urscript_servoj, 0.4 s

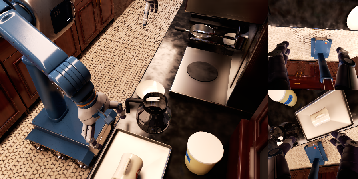R joints 140 34 63 -12 -61 91, 651 -465 232, 26 15 -95, -34 -91 -24, 98, tips 0 -58 145, 12 57 146, -12 57 146. L joints 156 0 96 0 -59 90, 546 225 246, 0 0 -100, 0 -100 0, 126, tips 0 75 145, 12 -74 147, -12 -74 147. Torso joints 779. Camera 850 -777 785, -25 65 -72, 93 37 1
servoj([2.4465, 0.5879, 1.0944, -0.2080, -1.0640, 1.5894]) # right
rq_move(56) # right
set_thumb([0.000, -0.058, 0.145]) # right
set_index([0.012, 0.057, 0.146]) # right
set_middle([-0.012, 0.057, 0.146]) # right
servoj([2.7188, -0.0007, 1.6693, 0.0009, -1.0326, 1.5705]) # left
rq_move(0) # left
set_thumb([0.000, 0.075, 0.145]) # left
set_index([0.012, -0.074, 0.147]) # left
set_middle([-0.012, -0.074, 0.147]) # left
set_torso([0.779])

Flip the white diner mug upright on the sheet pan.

servoj([2.3560, 0.5907, 0.9610, -0.1270, -1.0430, 2.2214]) # right
rq_move(57) # right
